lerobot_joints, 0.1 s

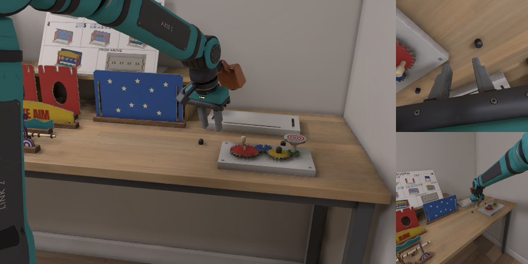R joints 13 2 111 0 49 0, 701 -143 847, 30 -7 -95, 22 98 0, 35. Camera -252 -441 1210, 88 31 -36, 34 -94 2
{"j1.pos": 12.5, "j2.pos": 1.5, "j3.pos": 111.3, "j4.pos": -0.2, "j5.pos": 48.9, "j6.pos": 0.1, "grip.pos": 32}

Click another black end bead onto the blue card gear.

{"j1.pos": 9.9, "j2.pos": 2.6, "j3.pos": 112.8, "j4.pos": 0.2, "j5.pos": 46.5, "j6.pos": -0.3, "grip.pos": 32}
